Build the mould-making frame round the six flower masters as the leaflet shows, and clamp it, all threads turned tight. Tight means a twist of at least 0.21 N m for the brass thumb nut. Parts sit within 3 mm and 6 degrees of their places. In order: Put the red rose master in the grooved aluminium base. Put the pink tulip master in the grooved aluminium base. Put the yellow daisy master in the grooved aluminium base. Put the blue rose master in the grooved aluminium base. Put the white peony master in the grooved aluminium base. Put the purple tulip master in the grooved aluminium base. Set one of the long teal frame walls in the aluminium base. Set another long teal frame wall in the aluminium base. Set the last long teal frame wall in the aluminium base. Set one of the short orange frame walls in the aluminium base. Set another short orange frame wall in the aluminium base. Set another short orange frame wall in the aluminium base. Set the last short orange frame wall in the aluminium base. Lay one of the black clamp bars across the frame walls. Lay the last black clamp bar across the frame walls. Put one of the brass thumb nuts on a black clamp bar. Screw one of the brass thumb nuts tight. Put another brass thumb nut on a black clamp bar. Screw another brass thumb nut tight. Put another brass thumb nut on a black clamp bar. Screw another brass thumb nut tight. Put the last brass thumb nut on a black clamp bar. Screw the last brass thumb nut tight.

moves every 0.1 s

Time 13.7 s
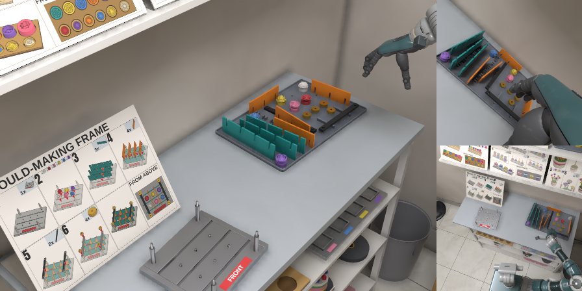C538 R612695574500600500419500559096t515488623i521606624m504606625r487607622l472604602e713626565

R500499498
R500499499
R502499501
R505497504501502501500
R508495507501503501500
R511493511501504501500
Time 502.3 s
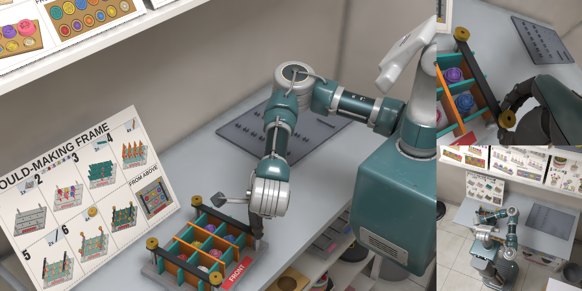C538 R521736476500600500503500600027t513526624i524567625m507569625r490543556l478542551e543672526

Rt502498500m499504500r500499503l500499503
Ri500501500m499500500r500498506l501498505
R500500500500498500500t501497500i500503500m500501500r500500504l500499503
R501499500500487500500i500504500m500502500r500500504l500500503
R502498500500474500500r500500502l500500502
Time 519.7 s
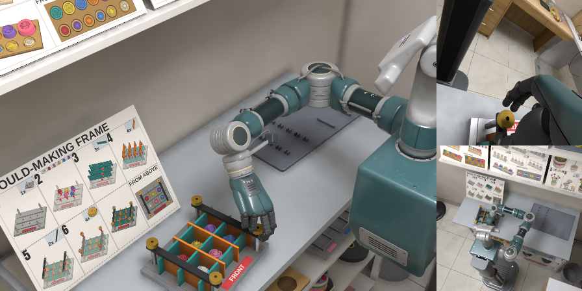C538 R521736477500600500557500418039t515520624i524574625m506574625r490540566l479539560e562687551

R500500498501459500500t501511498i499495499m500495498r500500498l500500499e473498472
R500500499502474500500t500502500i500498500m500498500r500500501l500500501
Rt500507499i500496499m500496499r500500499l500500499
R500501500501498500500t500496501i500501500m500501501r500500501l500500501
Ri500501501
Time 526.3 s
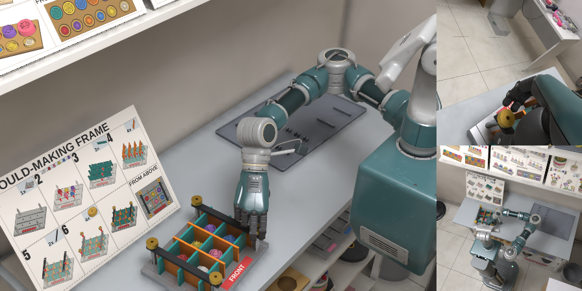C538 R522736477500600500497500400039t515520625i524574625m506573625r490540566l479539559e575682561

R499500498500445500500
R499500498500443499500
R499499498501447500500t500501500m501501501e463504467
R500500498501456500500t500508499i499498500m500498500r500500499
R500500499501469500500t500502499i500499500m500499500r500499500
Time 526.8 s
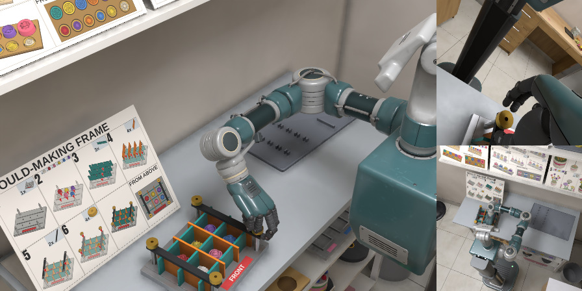C538 R522736477500600499575499434034t515524624i524573625m506573625r490540566l479539559e558688547

R500501499501484500500t500504499i500498500m500498499
Rt501511498i500495500m500494499r500500498l500500498
Rt500499500i500501500m500500501r500501500l501500500
Rt500495501i500500501m500501501l500500501
Rt500495501i500496500m500497500r500500501
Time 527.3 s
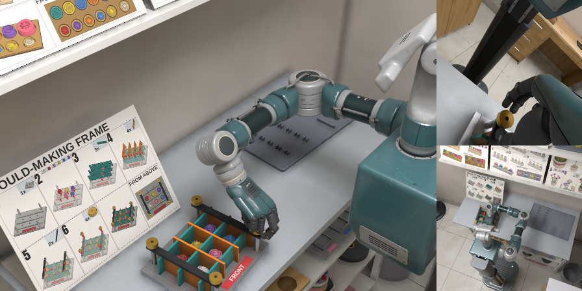C538 R521736477500600500581500441032t515524624i524572626m506571625r490541566l479539559e555688545

Ri500489500m500490500
Rt500504499i500498499m500498499
Rt501518496i499495498m500495497r500500498l501500498
Rt503530491i498489496m500489495r500500497
Rt504535485i498483494m499484493r500500497l501500497
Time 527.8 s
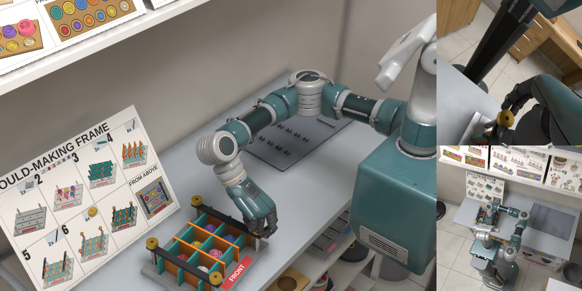C538 R521736477500600500581500441020t515530623i524565625m506565624r490540564l479539558e555688545

R501499499500506500500r500500497e503498504
R501500499501518500500t504534485i497482494m499483493r500500497l501500497
R502500500500533500500r500500497e521499522
R502500500500546500500r500500497l500500498
R501500500500554501500r500501497l500500498
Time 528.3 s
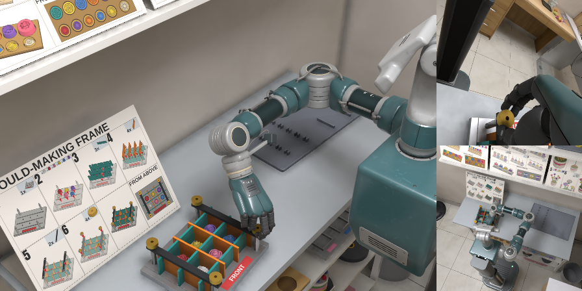C538 R521736477501600501541500409018t515531623i523564625m505564624r490540559l479539554e563687552

R501501500500556501500e538489530
R501500500500554500500r500501498l500501498
R501500499500549500500e527472518
R501500499500545501500
R501501499500541501500r499501499l500501499e513468505
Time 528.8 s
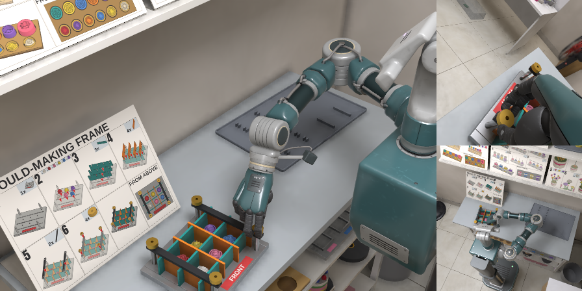C538 R522736477501600500455501411018t515531623i523565625m505564624r490541557l479540552e578676563

R501501499500539500500e508489503
R501501499500538500500e504516502
R501501499501542500500r500502499l500501500
R501500499501547500500
R500500498501552500500
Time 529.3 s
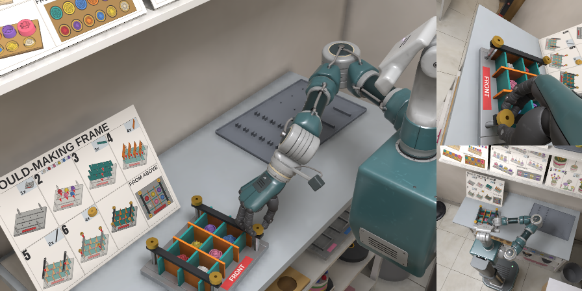C538 R522736477502600499406501465018t515531623i524565625m505564625r490543556l478542551e577678563

R500500498501555501500e464537476
R500500498501557501500
R500500498501558500500e451509459
R500500498502557499500e450473454
R499500499502557499500
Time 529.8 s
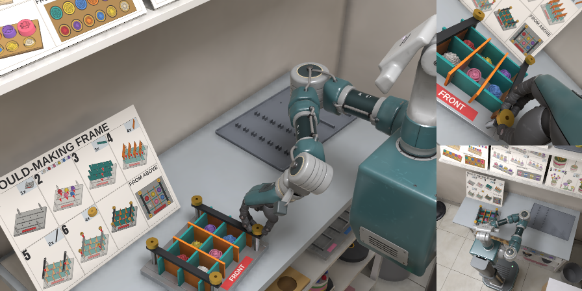C538 R522736477500600498420501560018t516531624i524565625m505564624r490543556l478542551e556684546

R499500499502558500500
R500500499501558499500
R500500500502552499500e480462465
R500500500502544499500e488471476
R500499500501530499500t501518494i499490497m501491497
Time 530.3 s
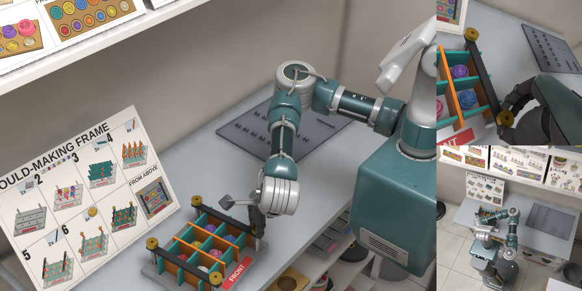C538 R522736476499600499496501600018t515531624i524565625m505564624r490543556l478542551e544673528

R500499500500515499500t500501500i500501500m500499500e497498493
Rt500499500m500501500
Rt501499500i500502500m499501500
R501500499t501500499i500502500m500502499
Rt501499500i500503500m500503500
Rt501498500i500503500m500504500
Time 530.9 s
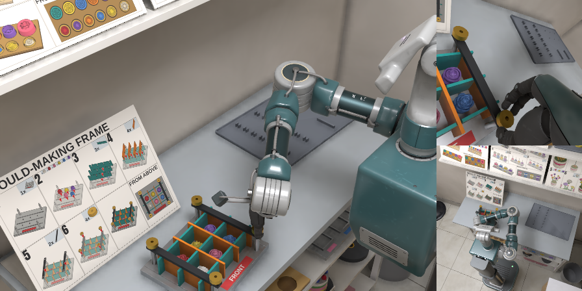C538 R522736476500600499504501600026t515527624i524569625m505568625r490543556l478542551e543673526

Rt500497500i500501500m500501500
R501500500500492500500t500493500i500504500m500505500r500499502l500499501
R501499500500478500500m501504500r500498506l501498505
R501499500500462500500t500496500r500499504l500499503
R502499499500449500500r500497504l501499505e515497526
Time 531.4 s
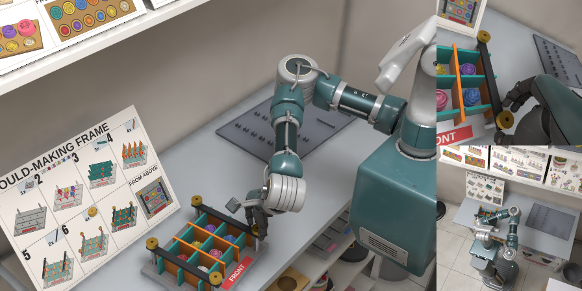C538 R521736476500600499466501594038t515520624i524573625m506573625r490542560l478540555e545670529

R502499500500442500500i500501500r500498504l501499504e523508538
R502500500500439500500m500501500
R501500500500439500500r500500502l500500502
R501499500500439501500r500500502l500500501
R501499500499440500500
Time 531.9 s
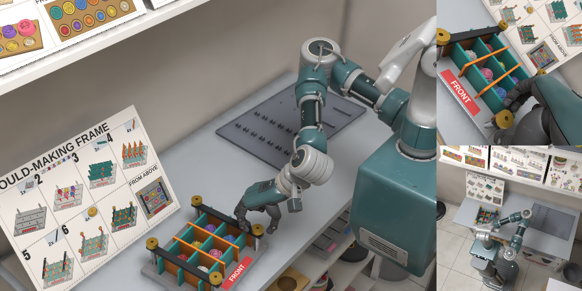C538 R522736477501600500401501515039t515520624i524574625m506574625r490540565l479539559e561669550

R501500500499443500500r500501501e548494537
R500500500499448500500
R499500499499456500500
R499500499499462500500
R499500499499465499500
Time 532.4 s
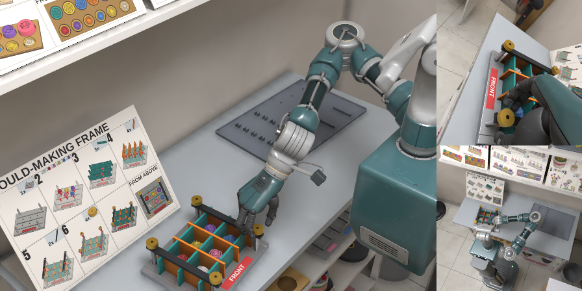C538 R522736477501600501422501437039t515520624i524574625m506574625r490540566l479539559e577664561

R499500500499467500500
R498500499499468500500e501509503
R499500499499468500500e499534506
R499500498499467500500e496552505
R500500499500459500500
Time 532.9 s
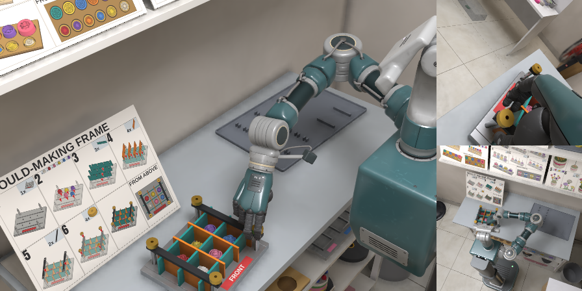C538 R522736477501600500470500405039t515520624i524574625m506574625r490540566l479539559e578673563

R500500499500449499500e476551486
R499499497500442499500
R499501497500439500500
R499501498500445500500t500501500e462506468
R500500498501455500500t500510498i499495499m500496499r500500499l500500499
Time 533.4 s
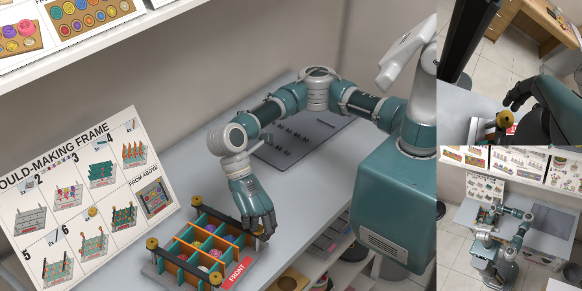C538 R521736477501600499562499421038t515521624i524574625m506574625r490540566l479539559e562689551

R500500499501471500500t500502500i500497500m501498500r500500501l500500501
R500499499501487500500t500507500i500497500m500497500r500500499l501500500
Rt500496502i500502501m500501501r500500501
Rt500497501i500501501m500500501
hold
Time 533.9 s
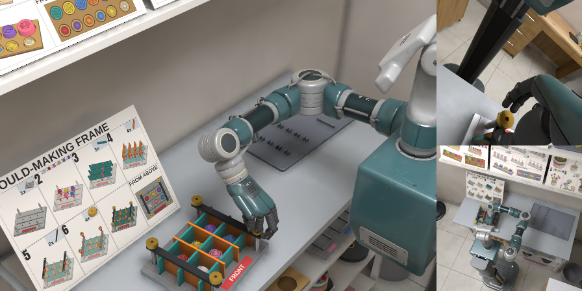C538 R521736477501600500575500434034t515523625i524572626m506572625r490540566l479539559e557688546

R500501499i500499500
R500502499t500502500i500497500m500499500
R501502499500500501500t500508500i500493500m500493500
Rt500511500m500489500
Rt500505500i500493500m500494500
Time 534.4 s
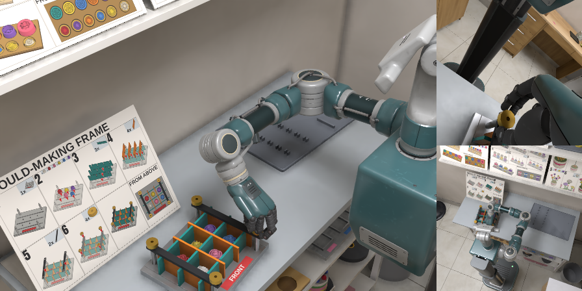C538 R522736477500600500575500434022t515528625i524566626m506566626r490540566l479539559e557689547

R500500499t500502499i500497499m500498499
Rt501518494i499491497m500492496r500500498l500500499
Rt503531488i498485495m499485493r500500497l500500497
Rt502527490i498486495m499487494
R500499498500501500500t502527490i498486495m499485494r500500497l500500497
R500499498500511500500r500500497e506496507
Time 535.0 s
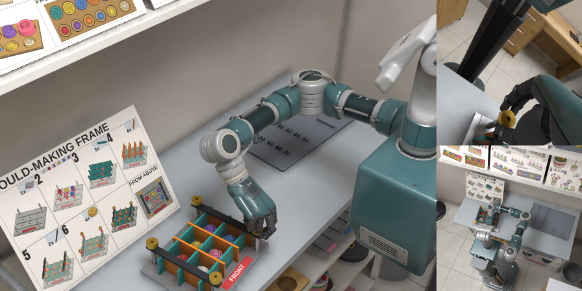C538 R522737477500600500575500433019t516530624i524563625m506565625r490540563l479539556e557689547

R500500498500525500500t502528489r500500497l501501498
R500500499501541500500t503531487i497485495m500484493r500500497l501501498
R500500499500553500500t503533486i496484494m500483492l500501498e535496530
R500500499500557501500t502527490i497487496m500485494r500501497l500500498
R500499499500555501500t502530488i497485495m499484493l500500498e535482525
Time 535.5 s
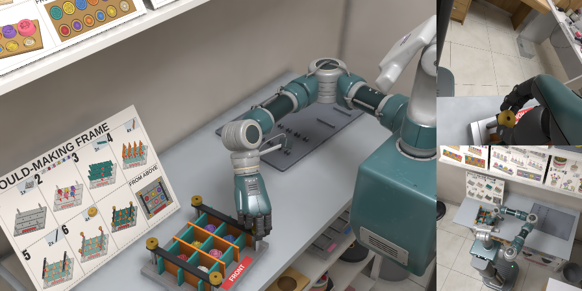C538 R522737477501600501512501401018t516531624i524563625m506565625r491540559l479540553e571686558

R500499500500550500500t503532486i497483494m499482492l500501498e528473518
R500500500499543500500t503533485r499501499
R500499500500538501500t503532486r499501499
R499499500501536501500t503531487i497484494m500483492r499501499e505471500
R500500500501536500500t502530487r500501499
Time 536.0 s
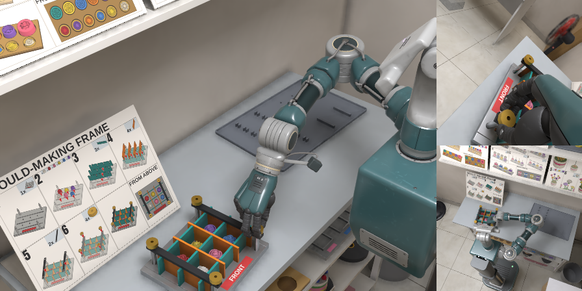C538 R522737477501600500440501420018t516531624i524563625m505565625r490542556l478541551e579673563

R500500500501536500500
R500500500501537500500t501529488
R500499500501541500500e484508492
R500499500501547500500r500501500
R500499499501553501500e462508475
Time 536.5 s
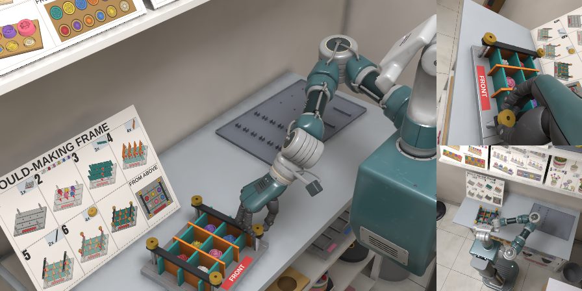C538 R522737476502600499403502478018t516531624i525563625m505565625r490543556l478541551e573674560

R500499499501558501500
R500499500501561500500e451508457
R500499500501562499500e453497450
R500499500501562499500e461498453
R500499500502562500500e469502458
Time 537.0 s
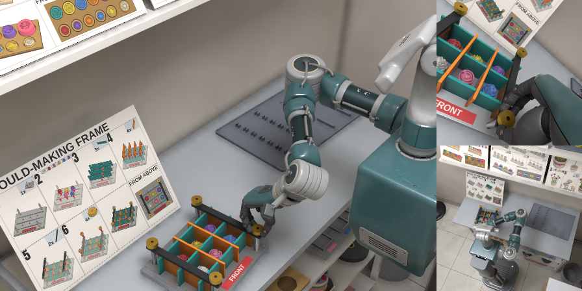C538 R521737476500600498433502574018t516531624i525563625m505565625r490543556l478541551e550676539

R501498500501559500500e478494465
R501498500501550500500e485484472
R502498500501537500500t500520493i498490497m501489496e492487484
R502498500500520500500t500505499i499498499m500497499
Rt500499500i500501500m499500500
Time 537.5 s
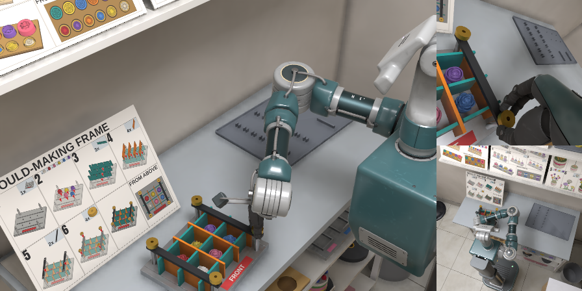C538 R521737476499600499503501600020t516530624i525563625m506566626r490543556l478541551e543673527

Rt500499500i500501500m499501500
Rt500499500i500501500m500502500
Rt500499500i500502500m500503500
Rt500495499i499505499m500504499r500499502l500499501
Rt499495499m501502499r500500504l501497503
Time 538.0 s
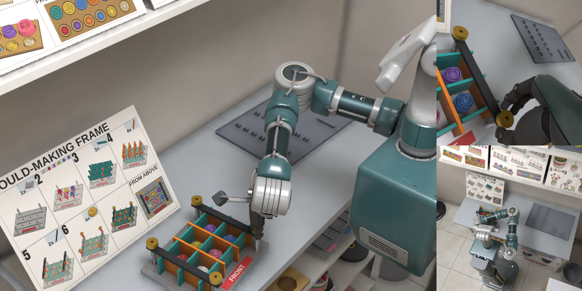C538 R522736476499600499504501600027t516526624i525568625m505569625r490543557l478541551e543673527

Rt499497500i499503500m501501500r500499504l500498505
hold
R501500499500496500500t500497500i500503500m501504500r500497504l500500502
R501499499500484500500t500497500i500503500r500498504l501500502
R501499500500469500500r500499504
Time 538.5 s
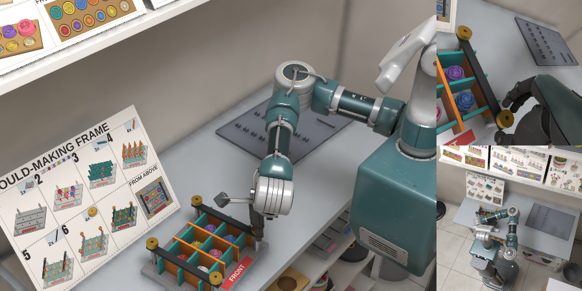C538 R522736476500600498495502600037t515521624i524573625m506573625r490540563l479539556e544672527

R501499500500455500500l500500502e512494520
R501499500500446500500r500500502l500500502e518503529
R502500500500443500500
R502500500500443501500e533498544
R501499500500442501500l500500501
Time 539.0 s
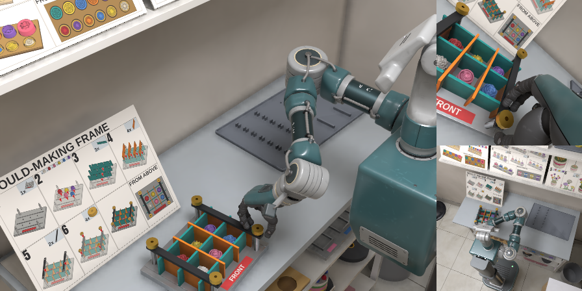C538 R522736477501600499418502557039t515520624i524573625m506574625r490540566l479539559e554670542

R501500500500442500500
R501500500500442500500
R501500500499444500500e546493533
R500499499499450500500
R499500499499456500500
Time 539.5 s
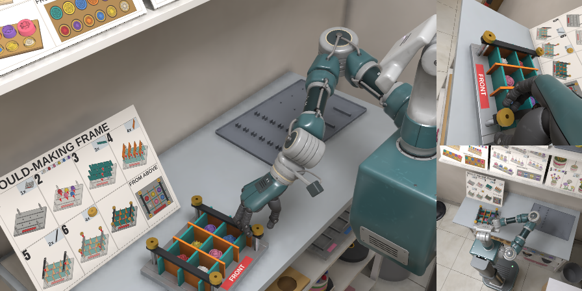C538 R523736477502600501407502462039t515520624i524573625m506574625r490540566l478539560e575667560

R499500499499460500500
R499499500498463500500
R498499500499466500500
R498500499499467500500e499528505
R498500497499463500500e496557507
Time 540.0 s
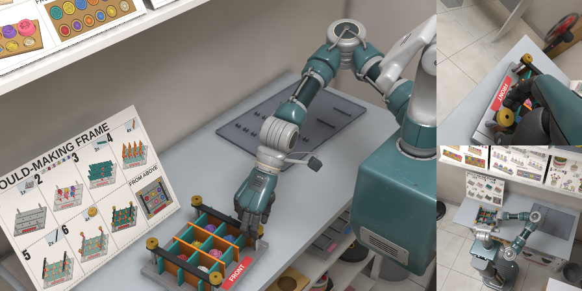C538 R522736477501600501449501414039t515520624i524573625m506574625r490540566l478539560e578666562

R500500498499459499500e490565500
R500500499500454500500
R500500498500448500500
R499500497500447500500
R499500497500454500500t500506499i500497500m500497500r500500499l501500499
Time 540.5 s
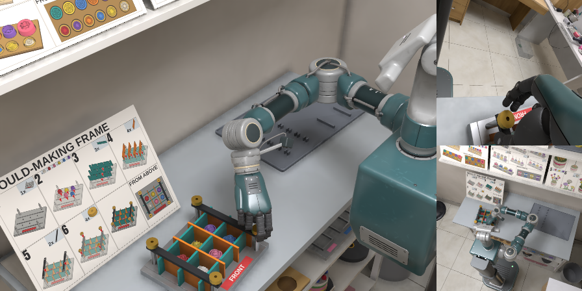C538 R522736477501600500530499404039t515520624i524573625m506574625r490540566l478539560e567687556

R499500499501466500500t500501500i500499500m500499500r499500500l501500500
R500500499501482500500t500504500i500498500m500498500e487497489
Rt501512498i499494499m500494499r500501498l500501498
Rt500501500i500499500m500499500r501500500l500501500
Rt500496501l500500501
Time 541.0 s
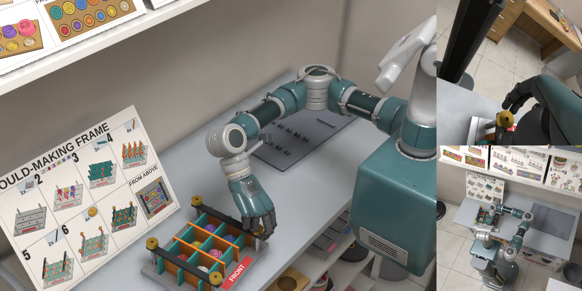C538 R522736477500600500557500418026t515527624i523568625m506569625r490540565l479540558e561688551

Rt500496501i500498501m500497501r500500501
R500500499i500491500m500490500
Rt500508498i500497499m500497499l500500499
Rt502522494i499492497m499493496r500500497l500500498
Rt503534488i498487495m499488494l501500497
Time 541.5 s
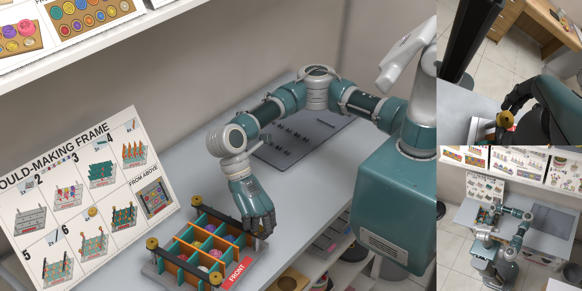C538 R522736477500600500557500418022t515529623i524565625m506566624r490540565l479539559e561688551

Rt504536485i498483494m499484493r500500497
R501499498500505500500t504533485r500500497l501501497
R501500498500518501500t504534485i497482494m500482493r500500497
R501500499501533501500m500483493r500500497l500500498
R501500499501547500500r500500497l500500498e531491525
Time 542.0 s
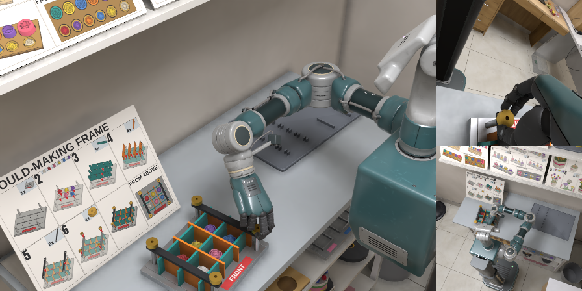C538 R521736477500600501536501407019t515531624i524564625m506565625r490540560l479540555e566687555

R501501499500553500500
R501501499499551501500t504534484r500501498l500501498e530475520
R500500499500546501500
R500500499500542500500e514468506
R500500499500539500500r499501499l500501499e509479503
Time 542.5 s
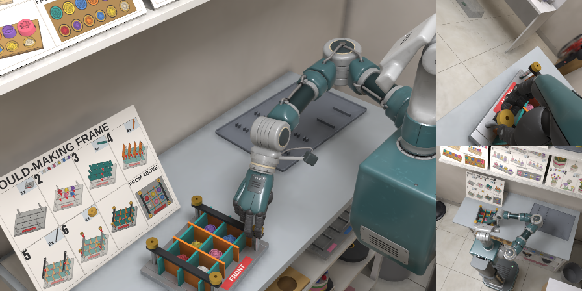C538 R522736477501600501454501411018t515531624i524565625m506565625r491541558l479541552e578675563

R500500499500538500500e506500504
R500500499500539500500
R500500499500542500500i497481493r500501499l500500499
R500500498501543500500
R500500498501548500500
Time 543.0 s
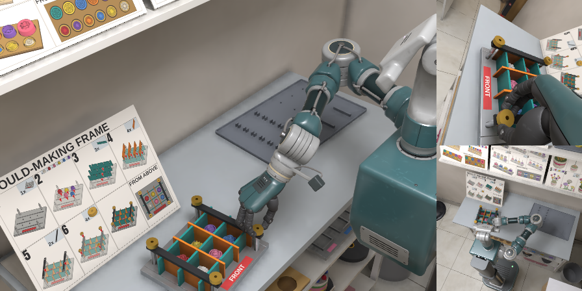C538 R522736477502600500407502463018t516531624i524565625m506565625r490542556l478542551e576677562

R499500498500554500500
R499500499500559500500e453509463
R499499499501560500500e451506456
R499499499502555500500
R500499499501545500500
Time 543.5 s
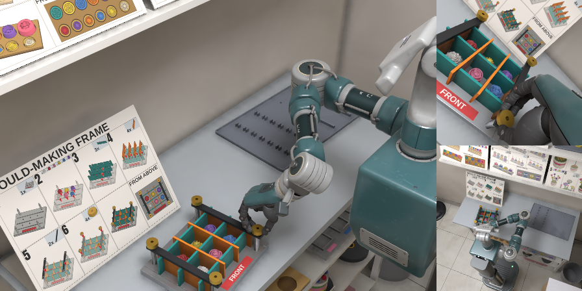C538 R522737476501600498417501556019t514531624i524564625m506565625r490542556l478542551e555683544

R500499500501530500500
R501499500501514499500
hold
Rt510535484i497484494r500501500
hold
